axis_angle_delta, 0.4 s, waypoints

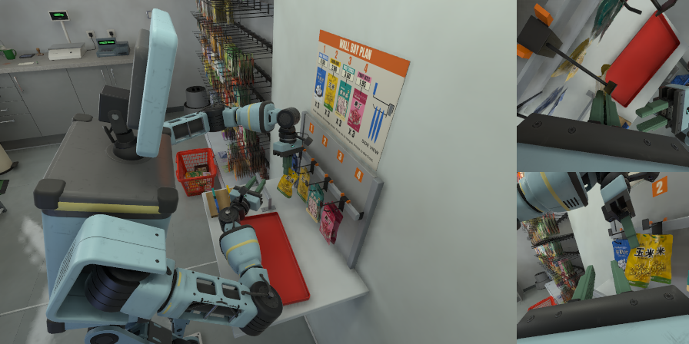R 449 166 1021, 70 70 11, 71 -71 1, 30. L 566 170 1040, -7 -26 -96, -91 -38 17, 2. Base. Camera 207 -622 1674, 24 77 -59, 96 -29 0

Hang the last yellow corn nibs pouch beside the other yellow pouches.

right position: 0.0 -0.1 0.0
left position: 1.6 -1.0 1.1; rotation: -0.13 0.28 -0.95 6.4; gripper: 0.0
base: 0.0 0.0 0.0
